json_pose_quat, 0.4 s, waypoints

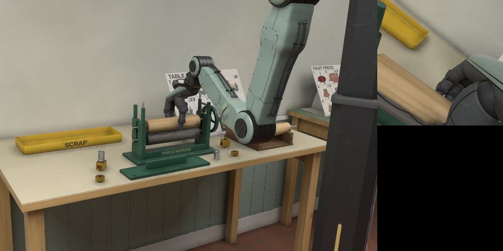R 545 -281 122, 0 0 -100, 87 -50 0, 39, tips 20 27 149, 31 85 150, 8 85 150, -13 50 70. Base. Camera -210 1130 558, 43 -86 -27, -89 -46 5
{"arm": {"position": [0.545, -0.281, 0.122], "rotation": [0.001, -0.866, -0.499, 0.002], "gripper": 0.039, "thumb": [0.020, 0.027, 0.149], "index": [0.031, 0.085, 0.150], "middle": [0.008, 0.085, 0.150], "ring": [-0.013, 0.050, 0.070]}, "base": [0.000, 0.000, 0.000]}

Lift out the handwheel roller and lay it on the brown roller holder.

{"arm": {"position": [0.546, -0.280, 0.131], "rotation": [0.000, -0.866, -0.500, 0.001], "gripper": 0.024, "thumb": [0.023, 0.063, 0.136], "index": [0.029, 0.065, 0.145], "middle": [0.007, 0.066, 0.143], "ring": [-0.013, 0.052, 0.068]}, "base": [0.000, 0.000, 0.001]}
